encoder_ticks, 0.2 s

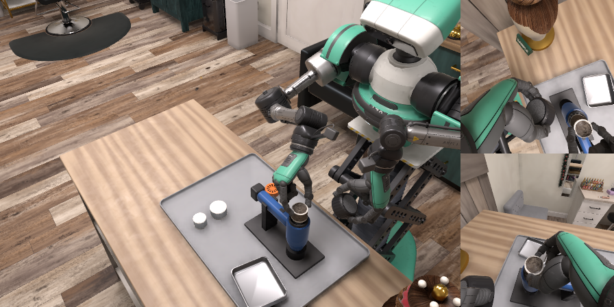R joints 71 13 -56 100 -145 85 -95, 540 106 200, 7 51 -86, 99 -14 -1, 21, tips 14 21 124, 15 71 125, 6 44 65, -10 41 58, -21 40 53. L joints 138 59 -117 116 105 -84 156, 466 188 227, 28 -58 -76, 8 -78 63, 52, tips 16 -13 124, 24 -79 125, 6 -81 125, -10 -43 56, -22 -42 51. Torso joints 252. Base. Camera 1016 555 957, -40 -63 -66, -81 58 -6
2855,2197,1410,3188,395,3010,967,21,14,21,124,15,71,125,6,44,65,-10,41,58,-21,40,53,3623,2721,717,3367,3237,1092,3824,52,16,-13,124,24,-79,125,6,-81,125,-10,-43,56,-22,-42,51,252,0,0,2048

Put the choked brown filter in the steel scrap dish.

2873,2207,1397,3188,413,3006,978,6,16,41,119,17,52,120,6,45,63,-11,42,56,-21,41,51,3623,2721,717,3367,3237,1092,3823,37,16,-35,121,23,-69,124,6,-70,123,-10,-43,55,-21,-41,51,252,0,0,2048
